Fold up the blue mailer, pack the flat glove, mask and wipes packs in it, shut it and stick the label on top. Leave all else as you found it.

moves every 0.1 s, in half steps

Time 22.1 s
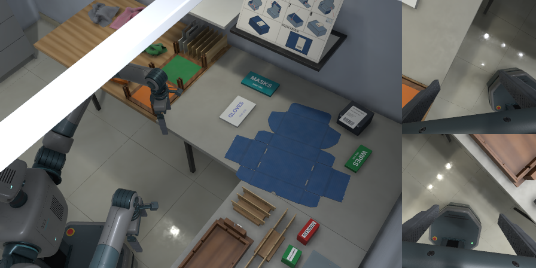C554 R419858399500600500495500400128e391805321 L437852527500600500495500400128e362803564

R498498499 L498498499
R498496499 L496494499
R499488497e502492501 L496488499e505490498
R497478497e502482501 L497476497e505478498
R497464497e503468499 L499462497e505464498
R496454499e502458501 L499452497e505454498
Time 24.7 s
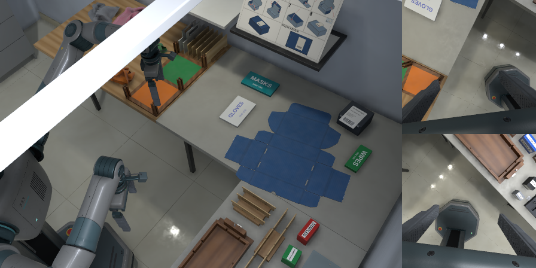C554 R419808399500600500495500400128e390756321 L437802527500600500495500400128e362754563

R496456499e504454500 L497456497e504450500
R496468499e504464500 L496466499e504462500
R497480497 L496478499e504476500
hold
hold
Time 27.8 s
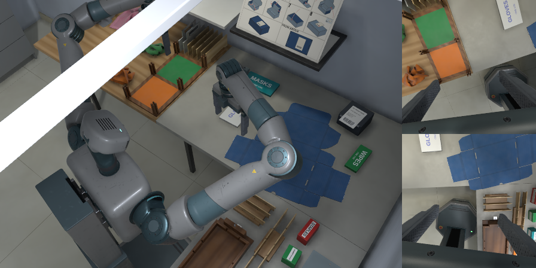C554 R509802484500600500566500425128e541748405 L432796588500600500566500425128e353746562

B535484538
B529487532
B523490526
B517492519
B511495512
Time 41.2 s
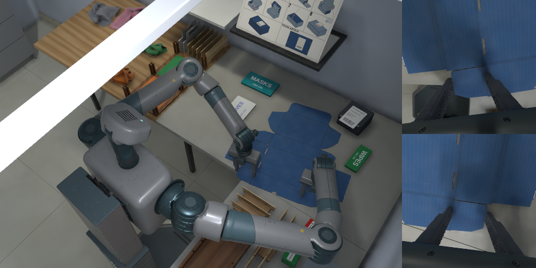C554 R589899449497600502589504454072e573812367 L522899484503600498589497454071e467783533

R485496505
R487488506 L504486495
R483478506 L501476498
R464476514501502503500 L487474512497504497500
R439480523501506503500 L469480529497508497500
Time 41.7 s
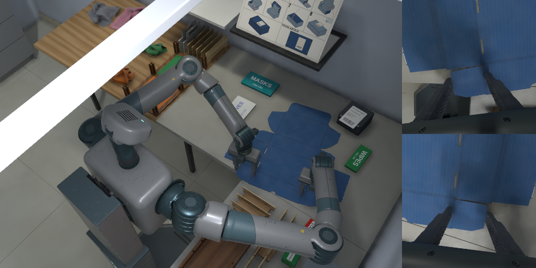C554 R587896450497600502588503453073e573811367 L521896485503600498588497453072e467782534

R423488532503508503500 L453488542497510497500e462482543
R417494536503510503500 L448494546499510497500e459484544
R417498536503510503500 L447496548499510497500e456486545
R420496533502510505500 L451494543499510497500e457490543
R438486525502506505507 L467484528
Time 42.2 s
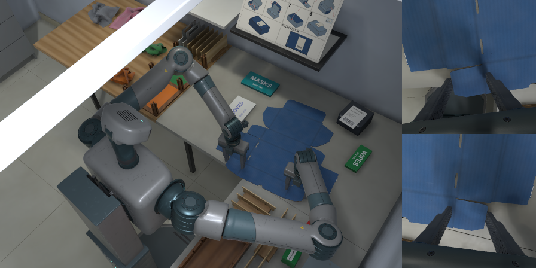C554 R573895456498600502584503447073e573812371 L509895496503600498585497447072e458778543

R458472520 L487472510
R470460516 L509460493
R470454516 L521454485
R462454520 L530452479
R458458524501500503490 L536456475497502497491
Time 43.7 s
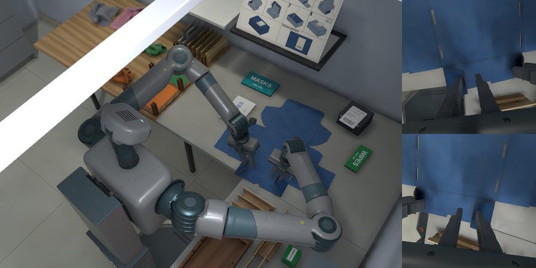C554 R552886469478597513581525448029e574812377 L526886486521597487582475448029e458776542

R486528508522500532500 L507528492479500466500e462542547
R487526506518500526500 L506526490483500472500
R487524506510500517500 L506526491490500481500
R487522506 L507524494495500491500
R490518505 L506516496
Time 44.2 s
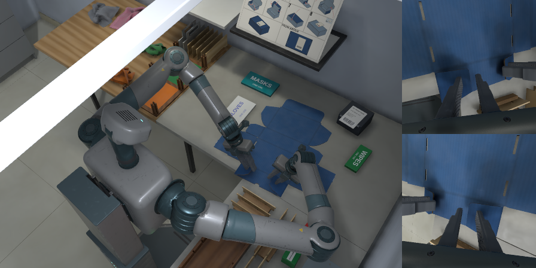C554 R550891470464591522576542451029e573818371 L528891484535591477577458451029e452784550

R492512503 L503510497
L501504498
R496498499501500498505 L498498499500500500505
R501480496498500493500 L492480503504500506500
R507462492494500487500 L487464506508500512500
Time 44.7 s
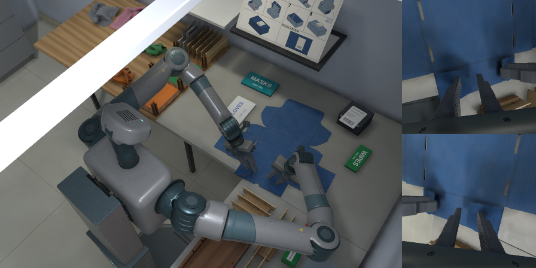C554 R550891470466591522577540451034e573818371 L528891484533592478578460451034e453785549

R511458494488500482500 L484458507512500518500
R509464493487500480500 L484466507513500520500e524454466
R509474495485500477500 L484474507513500522500e527462463
R514474492486500475507 L483476510515500523507e524468466
R539470483482500474500e509470527 L466470527516500526500e510470480
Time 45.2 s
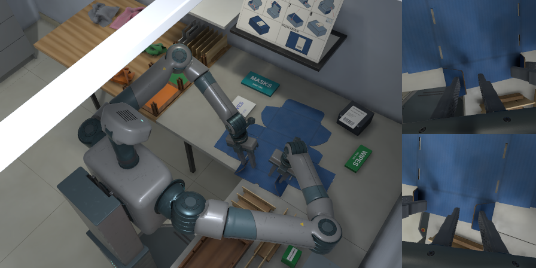C554 R553884468481597513582522447041e574813375 L525884486519598488582478448041e457774543

R567464477482500474510e507466520 L445464552518500526511e493466495
R594462485485500477500e505468519 L441462580515500523500e472468517
R604468502490500483511e505476526 L449468598510500517511e459478533
R609482530494500489500 L474484615506500511500e455502543
R607498557496500494507 L498498624504500506507e462522543
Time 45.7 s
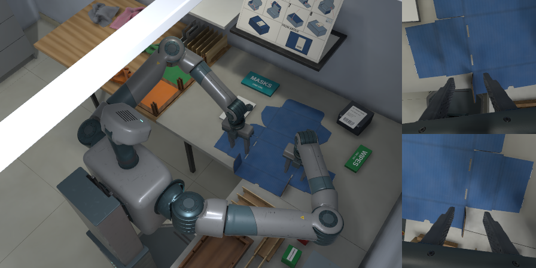C554 R574878469494600504584507446069e575807380 L516878505505600497584494447069e451768546

R600512578 L523514627e473540537
R593524592499500497500 L536524626e486556529
R583532599 L547534622500500500500e499566519
R578536602 L553536617e509572510
R575538605 L553538616e520572499
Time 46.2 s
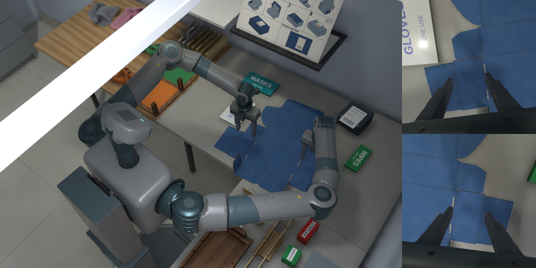C554 R594884488494600502584506446069e575809402 L526884532504600496584495446069e448779553

R569538598 L553538607e525570491
R546528570 L535526574e523554490
R522514537 L518512537
hold
R498496499
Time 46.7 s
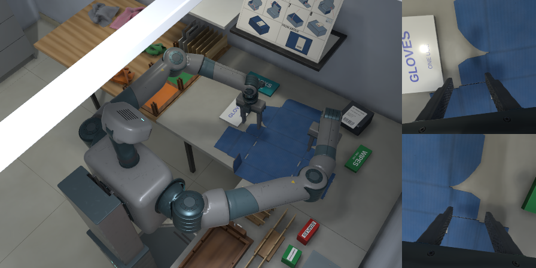C554 R602889499495600503584506446069e571812419 L532889544504600497584495446069e451788552

hold
hold
L497500501500500500500
R497498503
R494498504
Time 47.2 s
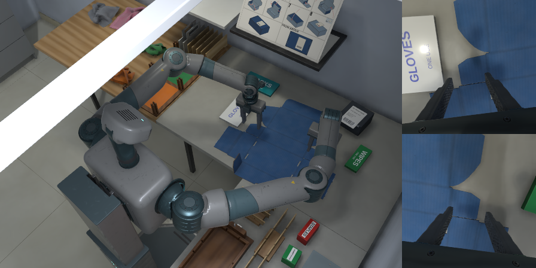C554 R602889500495600503584505446069e571812419 L532889544504600497584495446069e451788552

hold
hold
hold
R498522499 L500524500
R497544501 L504546501
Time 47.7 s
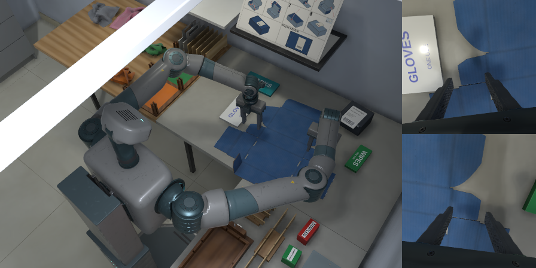C554 R602891500495600503584505446069e571812420 L533891544504600497584495446069e451788552

R494554504 L507558498
R488546508 L510548495
R484526509 L511528494
R482510508 L510510491
R482500508 L511500489
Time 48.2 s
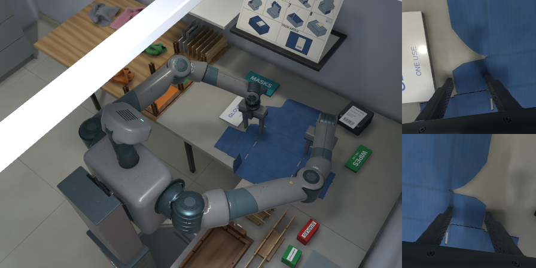C554 R600899501496600503584505446070e570817422 L535899543504600497584495446069e454796549

R484500509 L511500489
hold
R487498506 L507498494
R487488506 L507488494
R487478506 L507476494e504488495
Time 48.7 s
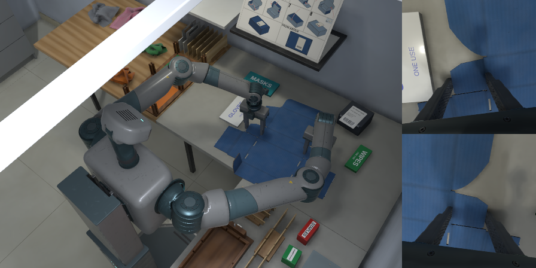C554 R600898502497600502584504446072e569817422 L536898543503600498584497446071e455796548

R486464508 L508462490
R481454510 L511454487
R473450513 L517450483
R469450518 L523450481
R461452521 L531452476
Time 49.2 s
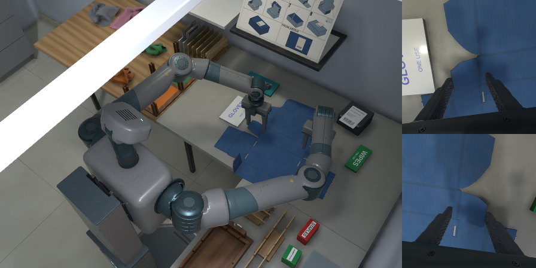C554 R597889503497600502584503446071e570813422 L538889541503600498584497446071e456791547

R457458526503500503492 L536456473498502495493
R453464527 L539466472
R452474528503498503484e495490517 L540472470497500497484
R452486528e494494521 L541484471497500497500
R453498527500498504489e492498525 L542496469497500497489
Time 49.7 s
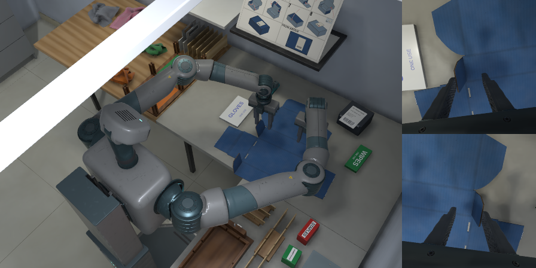C554 R589881508497600502584503446046e570809424 L546881536503600498584496446046e462789541

R455504527503500508500 L540504470496500494500
R457512526506500511491 L536512473495500491491
R463522522513500520500 L530522478487500480500e491520512
R470526516521500530493 L524528482480500469493e463526544
R481534510522500537500 L513536488476500463500
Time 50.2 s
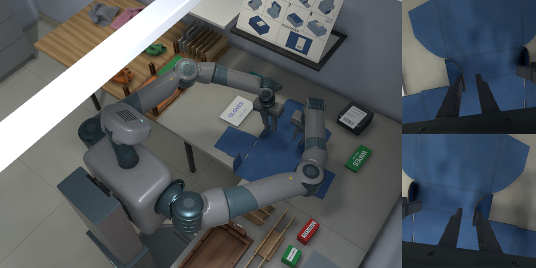C554 R581884513484598510583519447029e569812425 L554884531515598490583482447029e463792540

R484534507524500537500 L509534493477500461500
R486528508522500532500 L507526494479500466500
R485528505518500526500 L507524492483500472500
R487526506510500517500 L507524492490500483500
R488524504505500509500 L507522492
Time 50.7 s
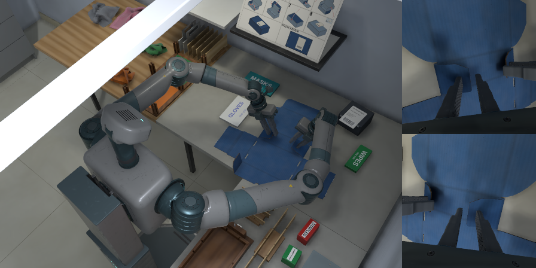C554 R579891515465591522576542451029e569821422 L556891529535591478577459451028e452800551

R490516503 L504518495
R493510502 L501510496
L499504497
R496498499499500497506 L496498499500500500505
R501480496496500494500 L492480503502500505500
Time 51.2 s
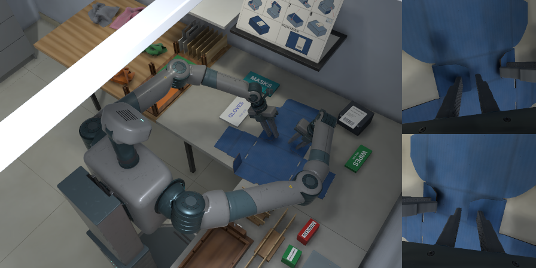C554 R578893515465591523576542451034e568823422 L557892529535591478577458451033e453803550

R507462492492500488500 L487464506506500511500
R510456491490500483500 L484458507510500517500
R510464491487500478500e500478511 L484464507513500520500e537460467
R507472492485500477500e500464522 L485472505515500523500
R507478494487500478500 L487476506515500521500
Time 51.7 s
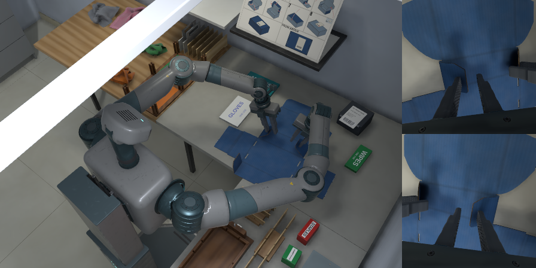C554 R581886514478596514581526448035e569817422 L555886530522596486581473448034e457795546

R505482498491500484500 L490482503511500515500
R501490498
L495496502501500503500
hold
hold
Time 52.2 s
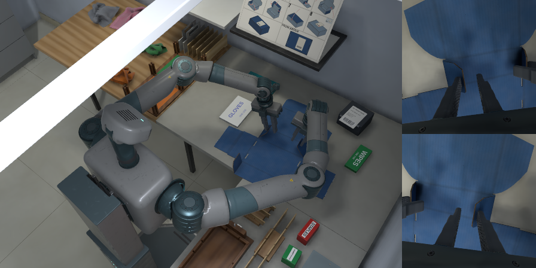C554 R582884513483598512582521447035e570813423 L554884531517598489582479447034e460792543

hold
hold
R494496498 L496498499
R495496496
hold
L496498500
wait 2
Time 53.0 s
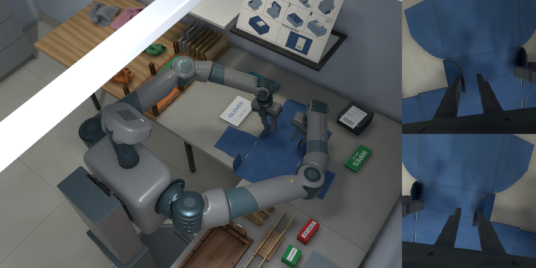C554 R581884513483598512582521447035e570813423 L554884531517598489582479447033e460792543

R519486484495490491509 L482490508504500506507
R538474470490478481517 L466480515508500512512
R548460459488468476500 L459468516511500515500
R541454456490464477508 L459464512509500514508
R527454453492460482500 L466466499508500514500
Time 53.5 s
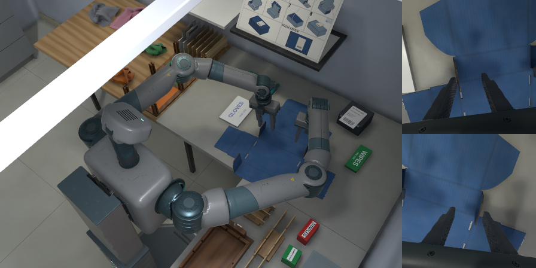C554 R588879507493600504591508460060e571808422 L548880533510599494583488446054e460787543

R515456450495458485505 L470470488506500511508
R500466444495456490500e514476460 L475478471505500509500
R487474439497456492504e514482448 L477482459504500506511
R477482433497456497500e514490443 L480492447
R470488430498456499505e513494434 L480502441501500503511
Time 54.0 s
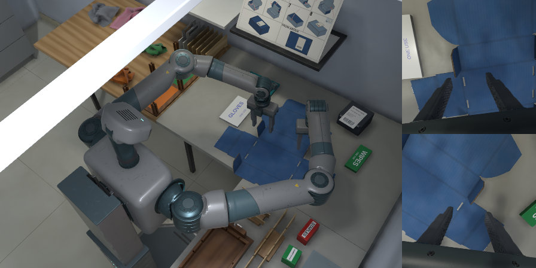C554 R589872495501600500600499492069e574803411 L543876528504600498584495446073e460781542

R468492429499454502500 L484510438
R465494430499454502504 L486516437499500502509
R465494430499454502500 L490522442
R464494432500456500505 L495528447501500503509e525516473
R465496437500456500500 L504536452e530520467
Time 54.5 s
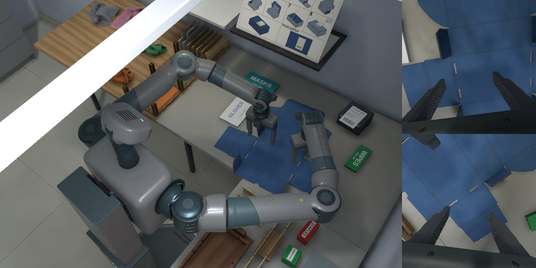C554 R582871480500600500597500526083e576803395 L541880515503600498584497446102e463781538

R464500443499456502504 L511542457501500503508
R462506449499456502500 L517548464501500503500
R461510457497456501505 L520552467501500503508
R460510460498454499500 L521554468
R459510462500454500504 L520552471502500501500
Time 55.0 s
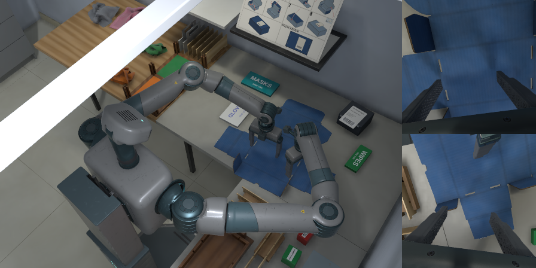C554 R574873469500600500583500556092e576803384 L545891506500600499584499446117e470789530

R459510462500454500500 L513548479
R461514463499456502504e498504473 L506542490
R464522466499460502500e497504480 L501536498
R468536472500464500500 L497534501
R477560482500474500500 L496526500
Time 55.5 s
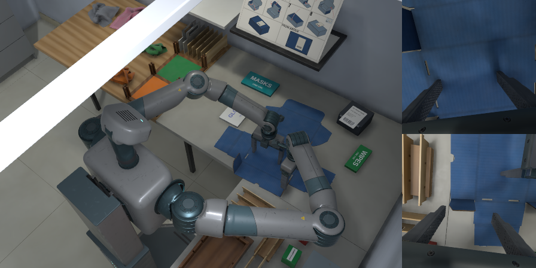C554 R566877462500600500560500580100e575804377 L547898504500600500584500446117e473795526

R488582491500484500500 L496526500500500500500
R498568499
hold
R501508503500498500500
hold
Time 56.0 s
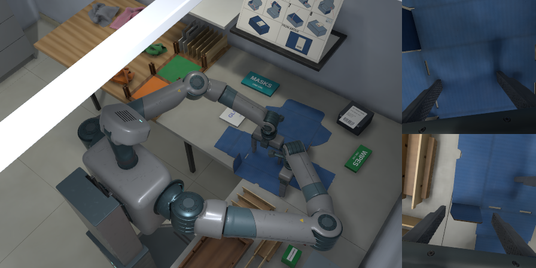C554 R565888460500600500554500584100e575810377 L547898504500600500584500446117e473796526

hold
hold
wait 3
R503500503
hold
hold
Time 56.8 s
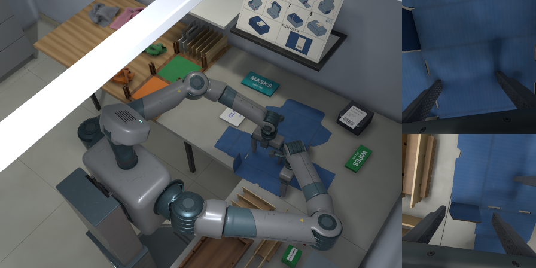C554 R565889461500600500554500584100e575810377 L547898504500600500584500446117e473796526

hold
hold
R503496510500502500500
R505494519
R505494519
R504496512
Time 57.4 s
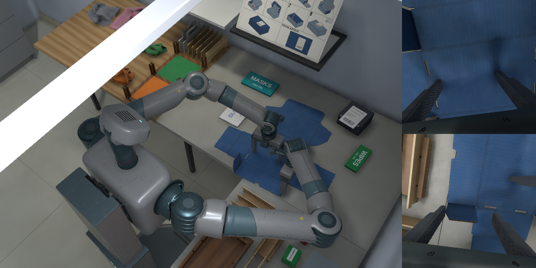C554 R566888463500600500554500584100e575810380 L547898504500600500584500446117e473796526

R506490511
R510480517
R518470526
R523466535
R527468545
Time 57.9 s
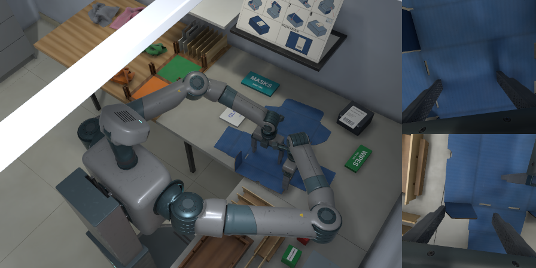C554 R569883467499600499554501584102e576808383 L547898504500600500584500446117e473796526

R530472550
R532482556
R533490558e501490548
R535502559
R535512559
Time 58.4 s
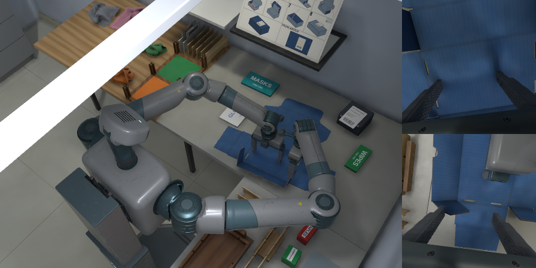C554 R576878477498600498554503584101e576805393 L547898504500600500584500446117e473796526

R533524554
R532534549506500496489
R526542543
R521544534
R513538520
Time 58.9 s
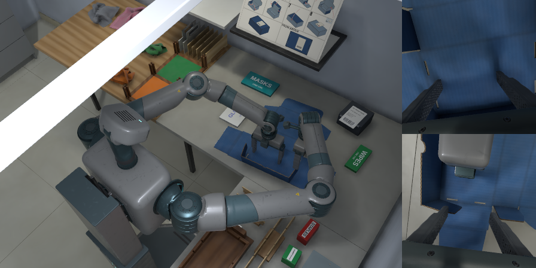C554 R581880488498600499554502584088e575807404 L547898504500600500584500446117e473796526

hold
R501526496503500497500
R501520496503500497506
R507498505
R515476521503500497507
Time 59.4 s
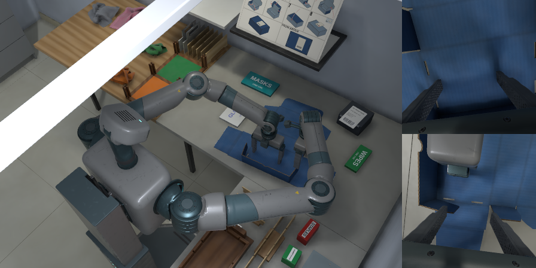C554 R583880489499600498555502584099e575807406 L547898504500600500584500446117e473796526

R531466547
R544468573
R548492581
R543522575
R531558551e478524567
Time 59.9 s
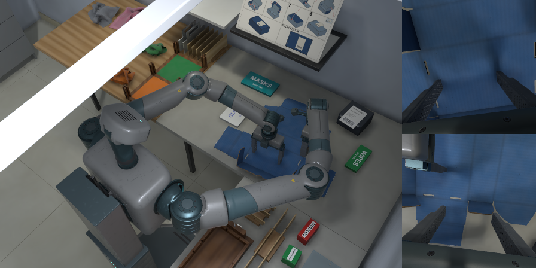C554 R592878503499600500555501584099e572806419 L547898504500600500584500446117e473796526

R519580529e482534545
R508566512
hold
hold
hold
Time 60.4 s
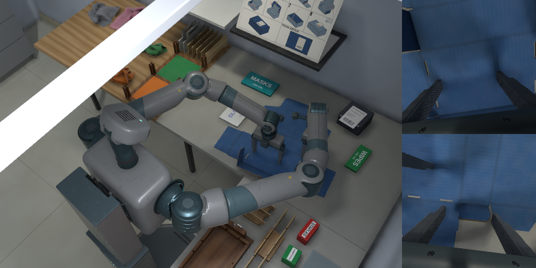C554 R594888505500600500555500584099e570810424 L547898504500600500584500446117e473796526

hold
hold
R500502500
hold
R498502499
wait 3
R496498499500496500500
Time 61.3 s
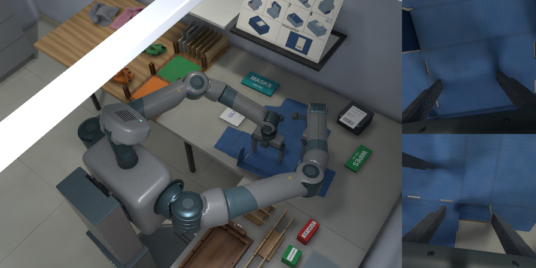C554 R593888505500600500555500584099e570811424 L547898504500600500584500446117e473796526

R493498497500494500500
R493496497
R494496498499498502500
R494488493497500503500
R489478485491500505500
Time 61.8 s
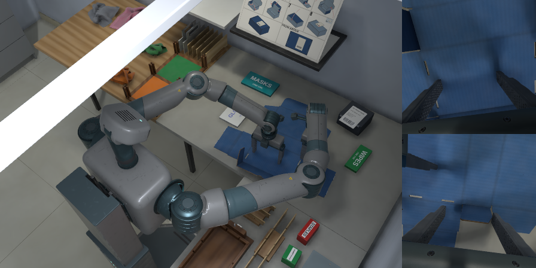C554 R592888505500600500553500585100e570810423 L547898504500600500584500446117e473796526

R484466474487500506500
R479460466484500509505
R474458457480500512500
R469462449478500513506
R465474441478498513500
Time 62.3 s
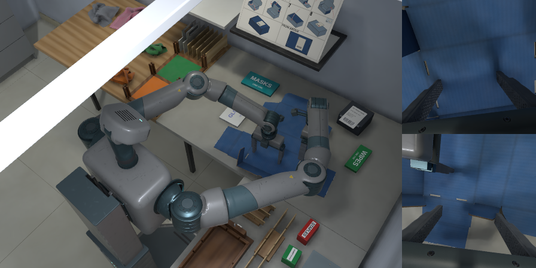C554 R588879498494599491552511584114e571806423 L547898504500600500584500446117e473796526

R464484439480498512506
R463494436480500512500
R463502436480500512506e505502483
R463514436483500510500e506508479
R464524439483500510500e505510476
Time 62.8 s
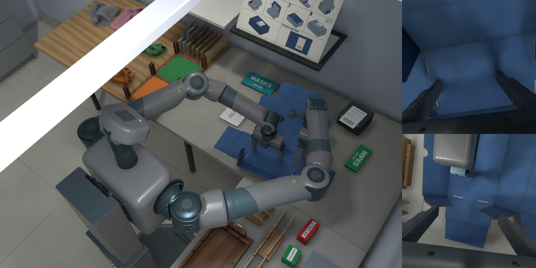C554 R582874487489598482551521583128e573804416 L547898504500600500584500446117e473796526

R468534444
R473540453489500506500
R482546465500500500500
R486548475511500494500
R491546484514500491500
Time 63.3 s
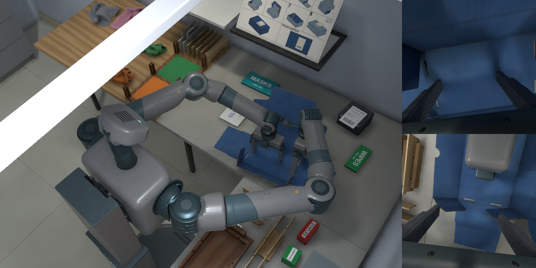C554 R577877479492599487551516584125e575805404 L547898504500600501584500446117e473796526

R495540491511502494500
R502532505505502498500
R509524516497500501495
R513524522494500504500
R512526524495500502488
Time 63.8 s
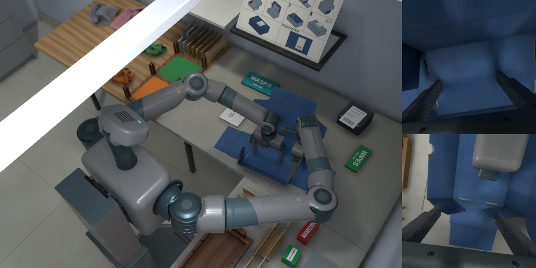C554 R578878480498600496552505585118e576806399 L547898504500600501584500446117e473796526

R510528523497500501500
R509530521500500500491
R510534519502500501500
R508532518505500498490
R504534512
